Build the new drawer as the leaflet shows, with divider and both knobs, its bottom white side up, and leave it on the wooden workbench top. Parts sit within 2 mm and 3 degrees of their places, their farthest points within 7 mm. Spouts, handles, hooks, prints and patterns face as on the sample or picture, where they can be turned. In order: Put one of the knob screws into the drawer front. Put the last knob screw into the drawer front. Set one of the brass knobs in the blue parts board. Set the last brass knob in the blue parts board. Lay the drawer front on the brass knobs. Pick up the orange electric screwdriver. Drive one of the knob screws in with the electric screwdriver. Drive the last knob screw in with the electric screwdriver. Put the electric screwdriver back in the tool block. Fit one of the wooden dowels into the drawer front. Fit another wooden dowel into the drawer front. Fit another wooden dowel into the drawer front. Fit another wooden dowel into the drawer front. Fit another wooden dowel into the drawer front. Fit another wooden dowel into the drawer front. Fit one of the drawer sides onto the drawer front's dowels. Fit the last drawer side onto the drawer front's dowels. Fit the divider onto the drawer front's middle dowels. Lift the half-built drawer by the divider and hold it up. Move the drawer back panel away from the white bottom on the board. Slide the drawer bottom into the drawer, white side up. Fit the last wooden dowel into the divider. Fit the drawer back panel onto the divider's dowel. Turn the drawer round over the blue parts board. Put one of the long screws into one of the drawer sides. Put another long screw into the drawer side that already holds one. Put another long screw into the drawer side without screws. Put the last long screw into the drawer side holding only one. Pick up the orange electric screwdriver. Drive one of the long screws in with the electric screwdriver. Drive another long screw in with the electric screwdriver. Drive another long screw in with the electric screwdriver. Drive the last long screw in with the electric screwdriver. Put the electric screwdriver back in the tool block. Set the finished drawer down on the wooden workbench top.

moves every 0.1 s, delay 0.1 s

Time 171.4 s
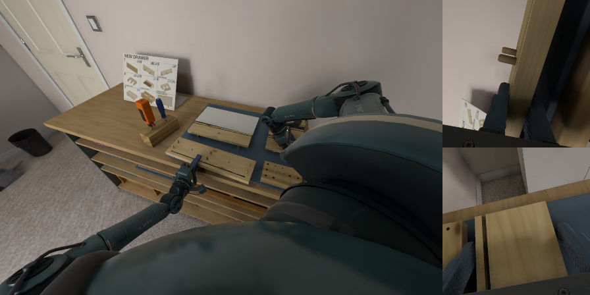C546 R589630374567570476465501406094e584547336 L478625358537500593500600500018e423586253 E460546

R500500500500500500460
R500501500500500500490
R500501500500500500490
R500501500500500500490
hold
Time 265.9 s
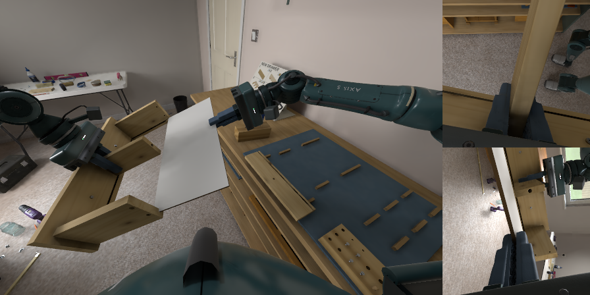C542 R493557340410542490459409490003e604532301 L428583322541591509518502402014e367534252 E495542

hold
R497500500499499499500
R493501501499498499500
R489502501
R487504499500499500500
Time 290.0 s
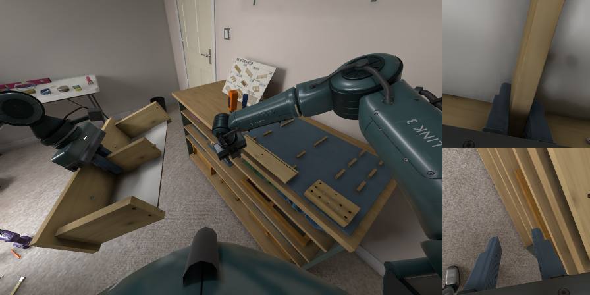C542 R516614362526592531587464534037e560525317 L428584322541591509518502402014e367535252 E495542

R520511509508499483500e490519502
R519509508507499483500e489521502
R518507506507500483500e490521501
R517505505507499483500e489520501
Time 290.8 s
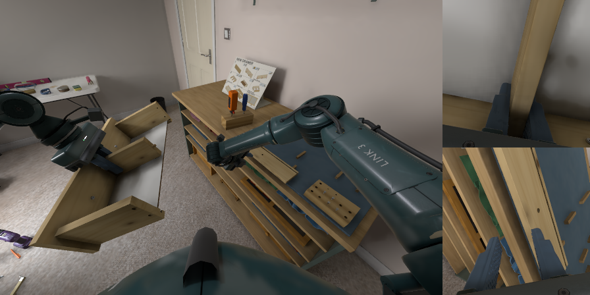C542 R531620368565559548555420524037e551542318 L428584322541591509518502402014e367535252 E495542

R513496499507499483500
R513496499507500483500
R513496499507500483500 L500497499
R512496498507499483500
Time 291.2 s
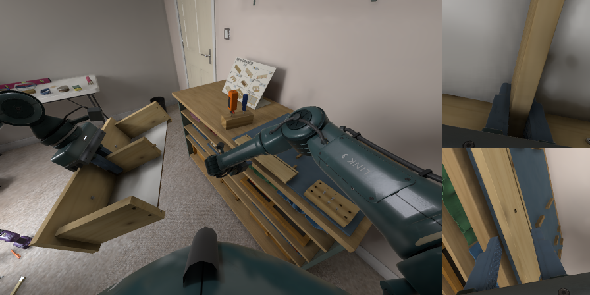C542 R537619368577535554532407515037e545548317 L428584322541591509518502402014e367535252 E495542

R512496498507499484500
R509502498505499488500
R504512499503500493500e497524494
R502514499e501522495
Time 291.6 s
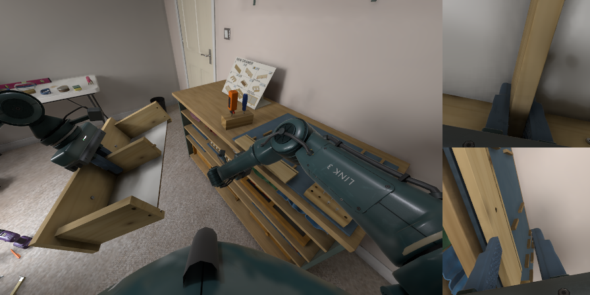C542 R542618367581512557510401506037e541554315 L428584322541591509518502402014e367535252 E495542

hold
hold
R500500500
hold
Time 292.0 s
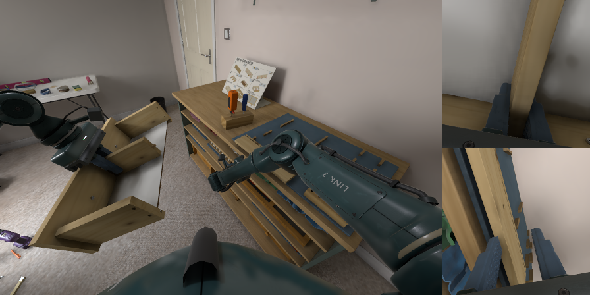C542 R542622367582509557508400505037e541559314 L428584322541591509518502402014e367535252 E495542

R501503501
R504508503500500499500
R507511505501501498500
R507511506
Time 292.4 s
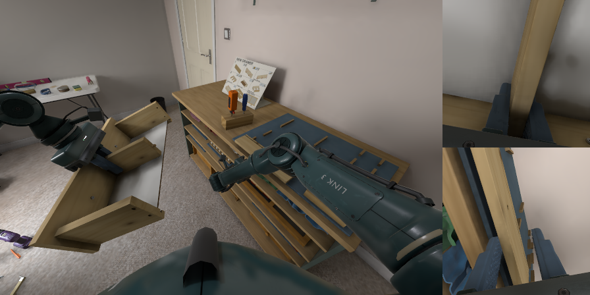C542 R543624368582508557507400505037e541561313 L428584322541591509518502402014e367535252 E495542

R507509505e503513497
R507504505e508509499
R508501505
R507500505
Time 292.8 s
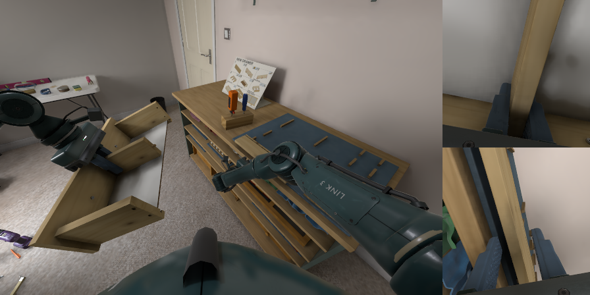C542 R546627371582507556506400504037e542566312 L428584322541591509518502402014e367535252 E495542

R506499504
R506497503
R506497503
R506498503
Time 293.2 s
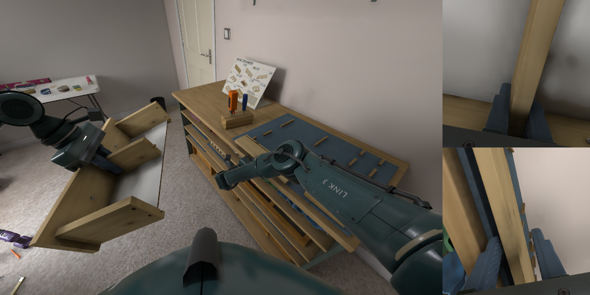C542 R549626372582507556506400504037e544566312 L428584322541591509518502402014e367535252 E495542

R506499504
R506499504
R505500503
hold
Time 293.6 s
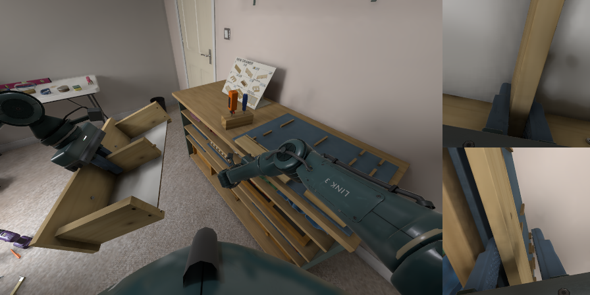C542 R551626374582507556506400504037e545565313 L428584322541591509518502402014e367535252 E495542

R501500500500500500463
R500500500499500501500
R500501500499500502500
R500501500499500502500
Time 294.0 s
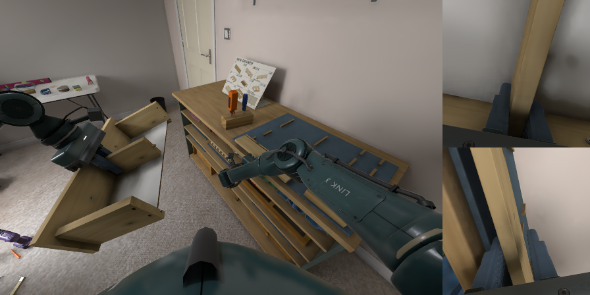C542 R552626374582509556507400505022e546565313 L428584322541591509518502402014e367535252 E495542

R500501499
hold
hold
R500491499500500500500
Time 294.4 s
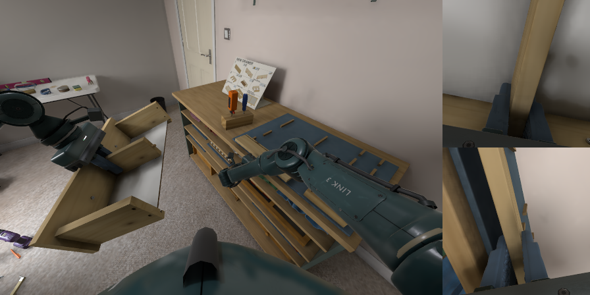C542 R552627374582510556508400505014e546565313 L428584322541591509518502402014e367535252 E495542

R501481499501500498500
R502470500503501496500
R500465499503501495500
R498464499501499495500
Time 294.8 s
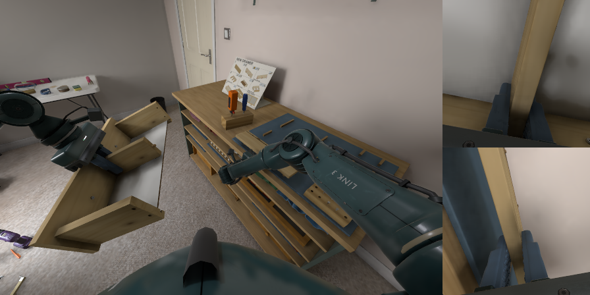C542 R552618374583506556505400504014e548560315 L428584322541591509518502402014e367535252 E495542

R497465499497497495500
R494470498492494494500
R491474497489492493500
R489477497487491493500
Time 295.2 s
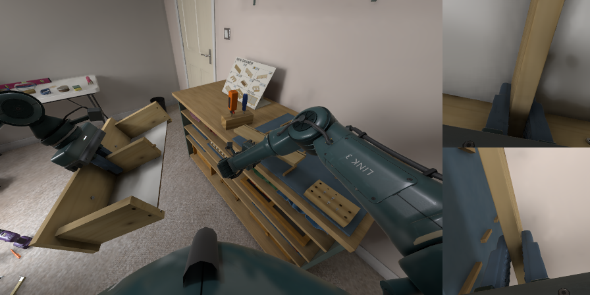C542 R549604373579504561496401512014e551547318 L428584322541591509518502402014e367535252 E495542

R488477497486491493500
R489477496485491493500
R489478496485490494500
R489478496486490494500
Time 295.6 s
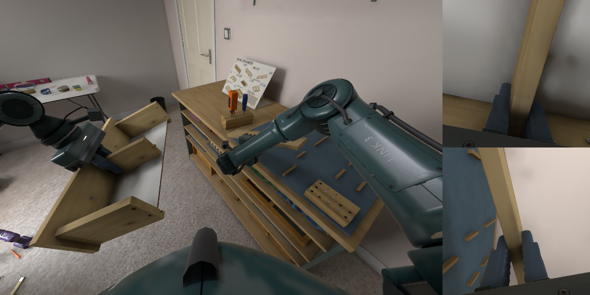C542 R544595372571512570483407533014e553534318 L428584322541591509518502402014e367535252 E495542

R488478496486491494500
R488478496486491495500
R488478496486491496500
R489478496486490496500
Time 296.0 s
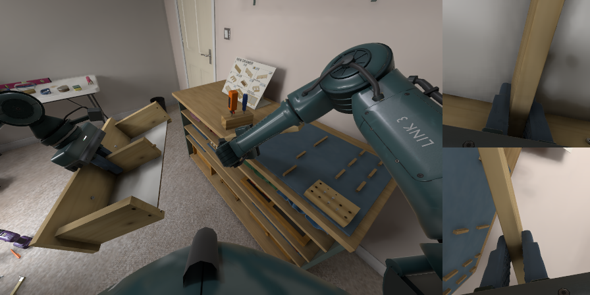C542 R539586371561523576470418549014e556521316 L428584322541591509518502402014e367535252 E495542

R489478495485490496500
R488478495485491497500e514477491
R487478495485491497500e520485492
R488478495485490498500e520487492
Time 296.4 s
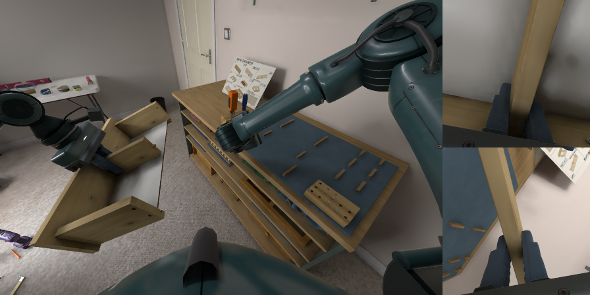C542 R534576369552538577458433562014e561509312 L428584322541591509518502402014e367535252 E495542

R489478494485490498500
R489478494485490498500
R488479494485490499500
R488480494485490499500
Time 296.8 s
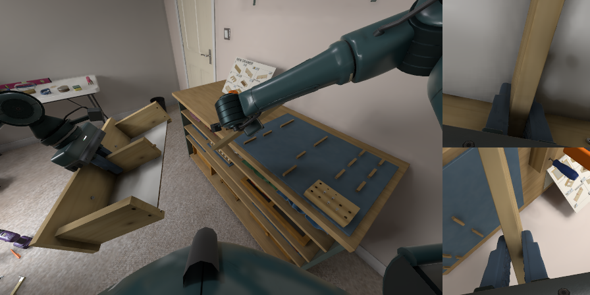C542 R529567367542555572447450568014e568502308 L428584322541591509518502402014e367535252 E495542

R490482494486490498500
R491485494487489498500
R491488495487489498500
R492491495487488498500
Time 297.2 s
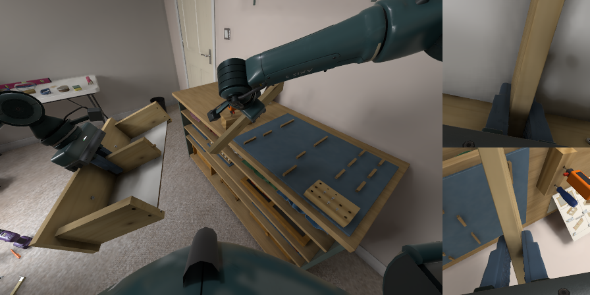C542 R524561364532569565435467568014e573498304 L428584322541591509518502402014e367535252 E495542

R493493495488487497500
R494496495490486497500
R495498495490486497500
R495502495490486498500
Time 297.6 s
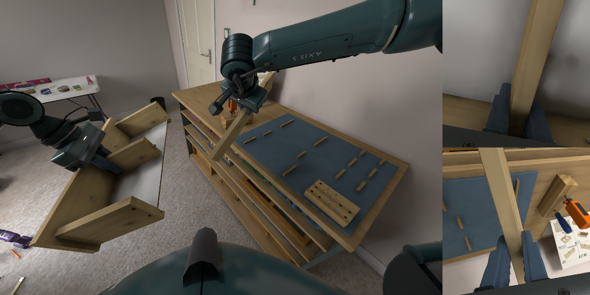C542 R521558362523579557421481558014e576498303 L428584322541591509518502402014e367535252 E495542

R496504496491485498500 L501497500
R497506496492484497500 L508499499500498500500
R498508496492484497500 L516502499499496500500
R498509496492484497500 L521504498499495501500
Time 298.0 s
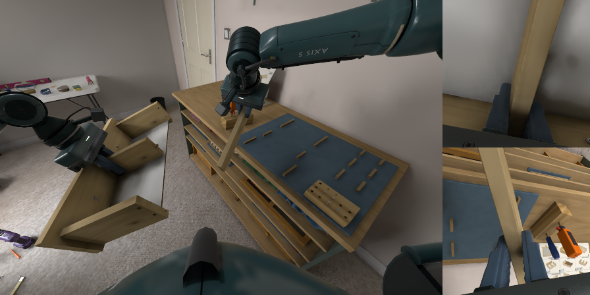C542 R519561361514586549409492540014e579500304 L431584322540591510520502402014e367535252 E495542

R498509496492483497500 L524505498499495501500
R498508496492483497500 L525505497498495500500
R498508496492484497500e502505502 L524504498498495500500
R498508496492484497500e501505502 L524504498499494501500
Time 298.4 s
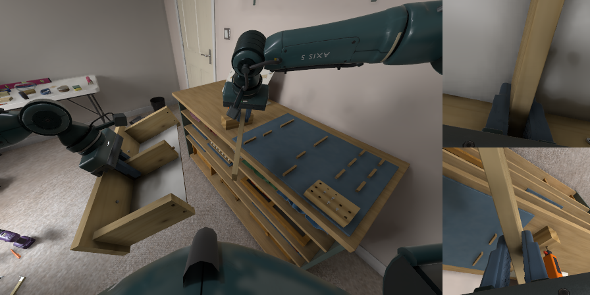C542 R518565359507591541401500517014e581503305 L441588321538592511528500404014e369535258 E495542

R499509495492483497500e501507503 L525504498499494501500e508494517
R499509495492483497500 L525504498499495501500
R499508496492484497500 L525504498499495500500
R499508496492484497500 L524505498498495500500
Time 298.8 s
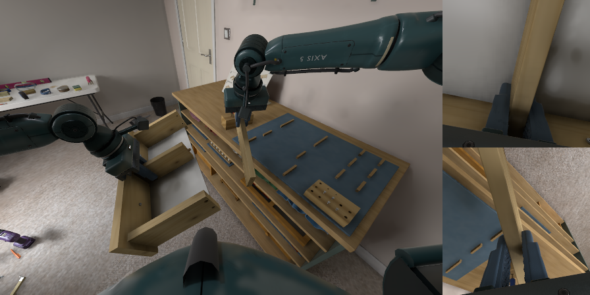C542 R517569358502595530401505491014e582506306 L451591321534593514537500407014e373533266 E495542

R498508495492483497500 L524505498498494501500
R498508495492483497500 L524505497499494501500
R499508495492484497500 L525504497499495500500
R499508495492484497500 L524504498499495500500
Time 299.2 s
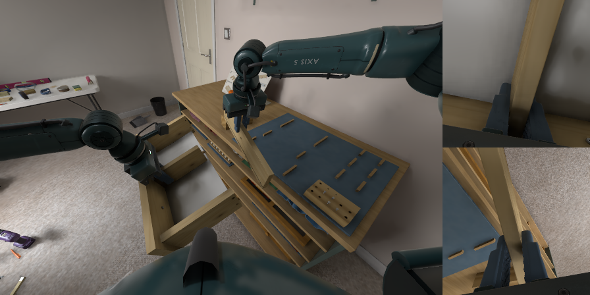C542 R517573356501598518406507466014e581510308 L462594320531594515546499411014e378532275 E495542

R499508496492484497500 L524504498499494501500e517496521
R498508495493486497500 L524505498498494501500e518496521
R496508494495490498500 L524504498498495501500e521498521
R493509492497495499500 L524505498499495501500e521499520
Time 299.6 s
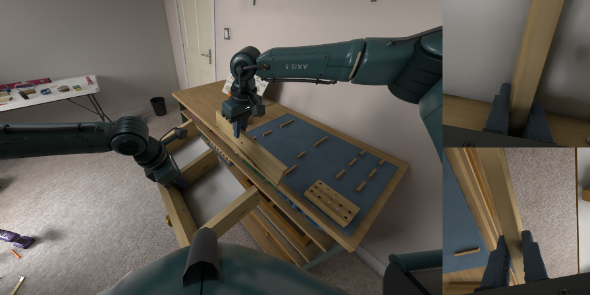C542 R516577354502600507416506446014e579514311 L473598320528595516554498416014e386532285 E495542

R491509492 L524504497499495500500
R494505494 L522503498499495500500
L518503498499496500500
L510500499500498500500
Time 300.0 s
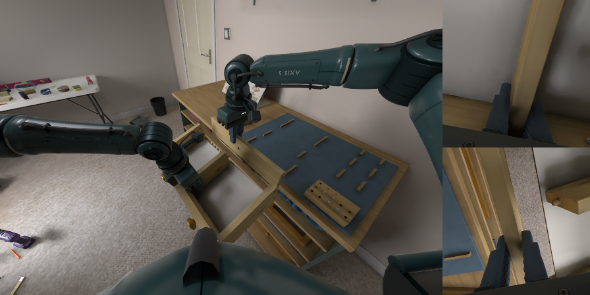C542 R513580352503600505418505443014e576515312 L483601319525595517560498420014e395532293 E495542

hold
R500499499500499500500
hold
hold
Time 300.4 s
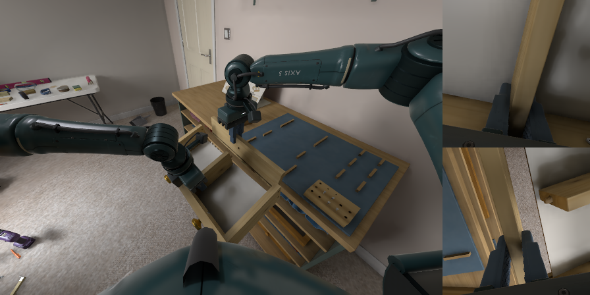C542 R513580352502600505418505443014e577515312 L484601319525595517561498421014e398533295 E495542

R498498496498500499500
R495498493496500498500 L500497499
R493499493497500498500
R495501494
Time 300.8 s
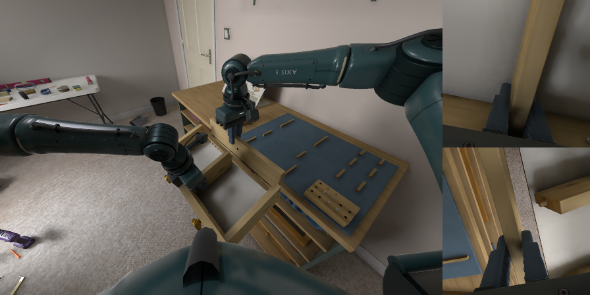C542 R512580350504600502418504442014e575515312 L484601319525595517561498421014e398533295 E495542

R496501493
R498501493499500500500
R498500495
R498500496499499499500
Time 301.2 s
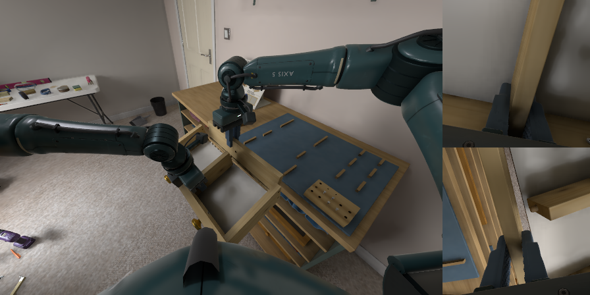C542 R510581347504600501418504442014e574515313 L484601319525595517561498421014e398533295 E495542

R497500496499498499500
R497500497499498500500 L500497500500499500500
hold
hold
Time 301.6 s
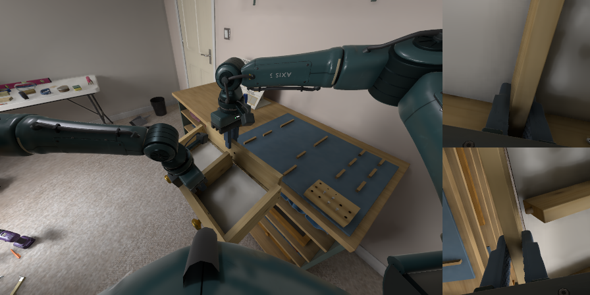C542 R509582346505600500420504440014e573516313 L484601319525595516561498421014e398533295 E495542

R500499499500500499500
hold
hold
R499501498
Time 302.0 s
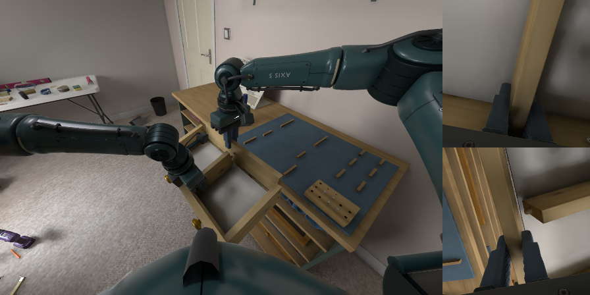C542 R509582346505600501420505440014e573516313 L484601319525595516561498421014e398533295 E495542

R498502497499500501500
R499503498
R500502499
L500496500
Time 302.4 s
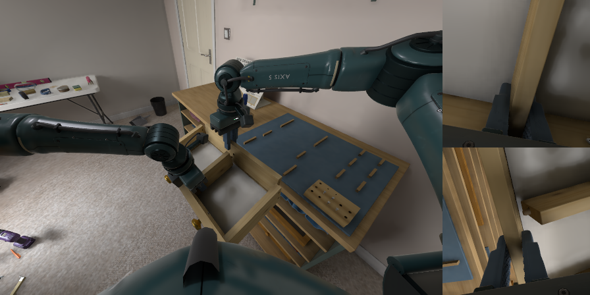C542 R508583346505600500420504440014e573516313 L484601319524596516561498421014e398533295 E495542

R499501498
R499501498
R499501498
R500501499
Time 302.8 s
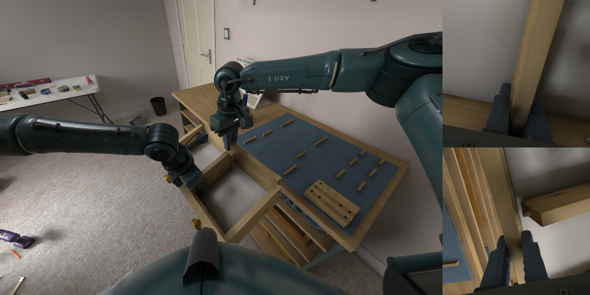C542 R508583346505600501420504440014e572517313 L484601319525595516561498421014e398533295 E495542

R500502499
hold
R500502499
hold
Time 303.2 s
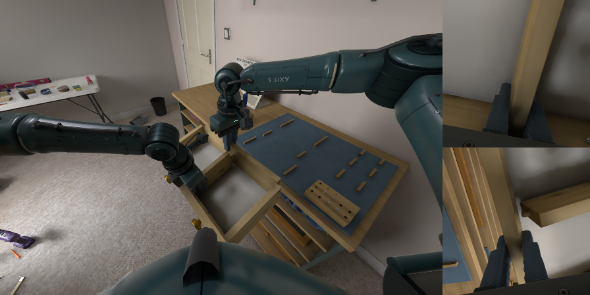C542 R508584346504600500420504440014e573517313 L484602319524596515561497421014e398533295 E495542

R500502498e499497499
R500500498501500499500
R499498498501500498500
R498497497501499498500
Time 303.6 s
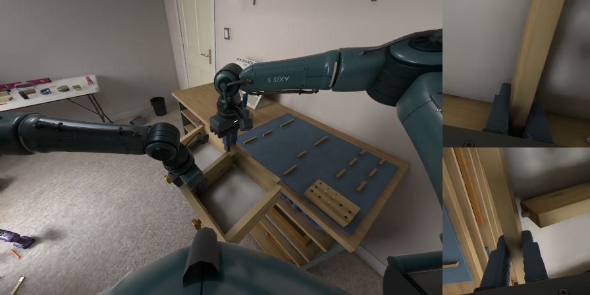C542 R508584346505600502420505440014e572516313 L484602319524596515561498421014e399533295 E495542

R498497497501499498500
hold
R500499499500501499500
R500500499499501498500
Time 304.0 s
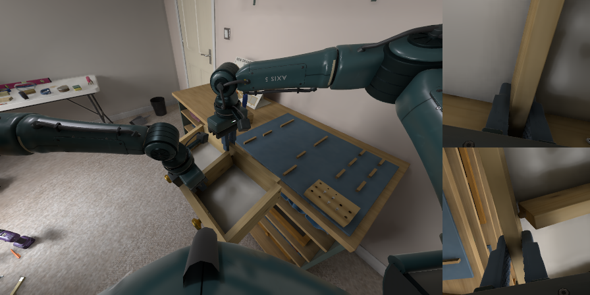C542 R507583345507600503421508440014e571515313 L484601319525596516561498421014e398532295 E495542

hold
R499500499499501498500
R499500499500501498500
R500500499500500498500
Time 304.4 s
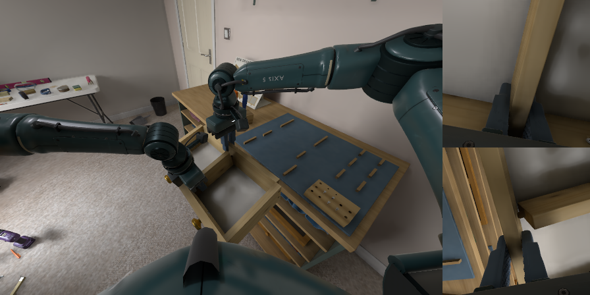C542 R507584345509600503420509440014e569514313 L484601319525596515561496421014e398533295 E495542

R500499498500500498500
R500500498501500498500
R499500498
R500500498500500499500
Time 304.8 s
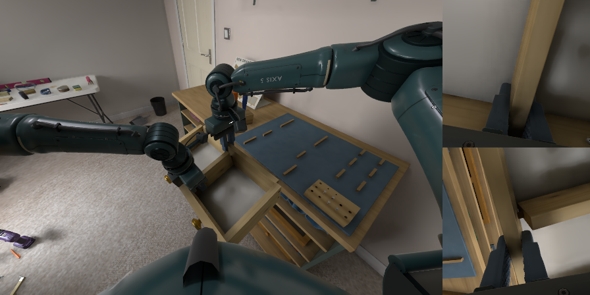C542 R506584345511599505421512440014e568514313 L484601319525596515561497421014e398533295 E495542

hold
hold
hold
R499500498500500499500
R498500497
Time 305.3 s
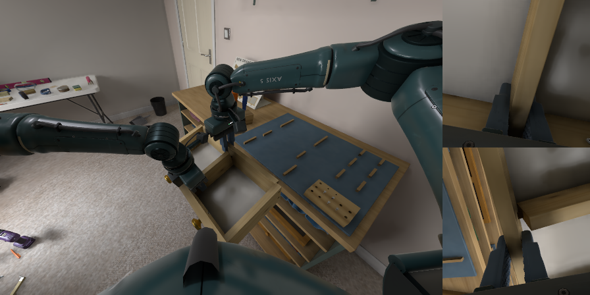C542 R506584345511599506421512440014e568514313 L484601319525596515561497421014e398533295 E495542

R497500496500500498500
R496500496
R495501495500500499500
R495501495
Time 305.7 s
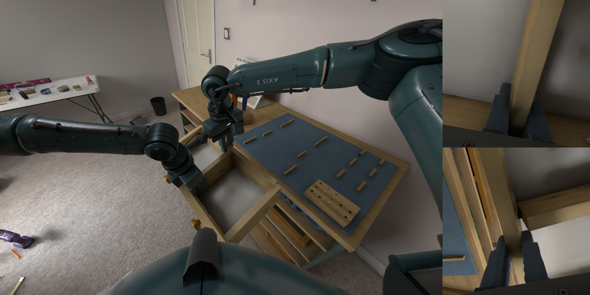C542 R506584344514599508421516440014e567513313 L484601319524596515561497421015e398533295 E495542

R497499496499500500500
R499497498
R500498499497500502500
R501498500498500501500
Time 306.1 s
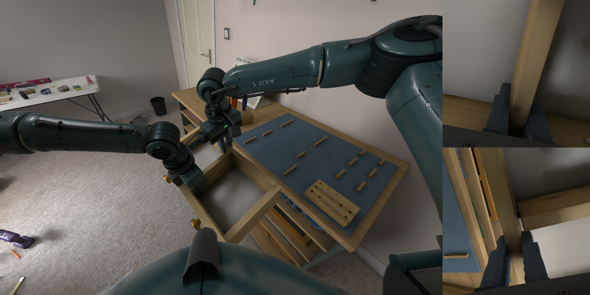C542 R505584344517598510422520441014e565512313 L484601319523596514561497421014e399532296 E495542

hold
R501499499498500502517
hold
hold
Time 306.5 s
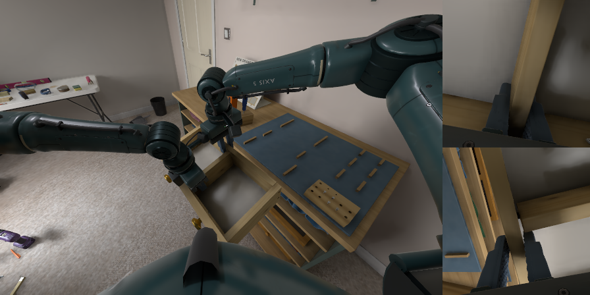C542 R506584344517598510422520441023e565512313 L484601319524596516561498421014e399532296 E495542

hold
hold
hold
R499498499
R498491499
